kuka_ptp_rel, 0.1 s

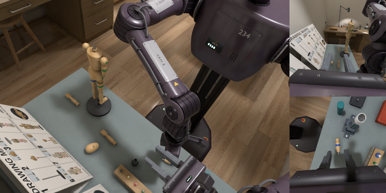R joints 94 6 -105 83 -66 11 55, 456 81 90, -7 19 -98, 91 42 2, 36. L joints 72 40 -62 72 -60 48 39, 587 53 289, -7 -97 -25, -100 7 0, 33. Torso joints 721. Base. Camera 793 96 827, -51 -28 -81, -63 76 13

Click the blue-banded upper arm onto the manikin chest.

R: PTP_REL {A1 -0.77, A2 -0.52, A3 -0.40, A4 -0.80, A5 0.43, A6 -0.27, A7 -0.22}
